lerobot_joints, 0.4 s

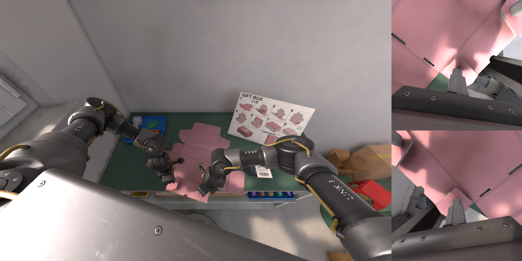R joints 65 -2 -114 98 -60 -28 125, 321 35 813, -1 16 -99, 87 -49 -9, 0. L joints 67 38 -120 118 -45 -33 98, 320 211 813, 0 -17 -99, -86 -50 8, 0. Torso joints 854. Base. Camera 123 22 1544, 60 18 -78, 29 -96 0
{"right_j1.pos": 65.4, "right_j2.pos": -1.9, "right_j3.pos": -114.4, "right_j4.pos": 98.0, "right_j5.pos": -59.5, "right_j6.pos": -28.4, "right_j7.pos": 125.1, "right_grip.pos": 0, "left_j1.pos": 67.3, "left_j2.pos": 37.9, "left_j3.pos": -120.5, "left_j4.pos": 118.2, "left_j5.pos": -45.3, "left_j6.pos": -32.9, "left_j7.pos": 98.3, "left_grip.pos": 0, "t1.pos": 853.8, "forward.pos": 0.0, "left.pos": 0.0, "turn_left.pos": 0.0}

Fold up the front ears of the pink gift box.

{"right_j1.pos": 68.4, "right_j2.pos": -4.0, "right_j3.pos": -113.6, "right_j4.pos": 100.2, "right_j5.pos": -64.6, "right_j6.pos": -26.3, "right_j7.pos": 131.0, "right_grip.pos": 0, "left_j1.pos": 71.0, "left_j2.pos": 35.8, "left_j3.pos": -121.5, "left_j4.pos": 121.8, "left_j5.pos": -50.7, "left_j6.pos": -33.5, "left_j7.pos": 106.3, "left_grip.pos": 0, "t1.pos": 853.5, "forward.pos": 0.0, "left.pos": 0.0, "turn_left.pos": 0.0}
